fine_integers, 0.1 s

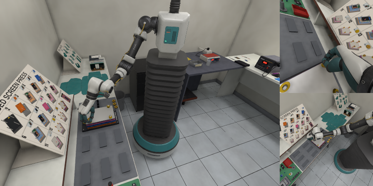R 548 -436 88, 1 0 -100, 92 -40 1, 0, tips 27 52 117, 23 58 124, 6 63 126, -10 42 57, -22 41 51. Base. Camera 1036 -66 702, -79 -11 -60, -16 99 3
54834,-43602,8787,26212,17238,134,0,2664,5201,11701,2255,5834,12439,619,6252,12550,-1015,4223,5715,-2203,4118,5143,0,0,0

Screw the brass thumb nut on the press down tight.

54211,-43901,8720,24913,19121,-39,3336,1570,2098,12446,2356,7263,12543,620,7318,12551,-1016,4069,6338,-2143,3971,5755,-3,0,-1
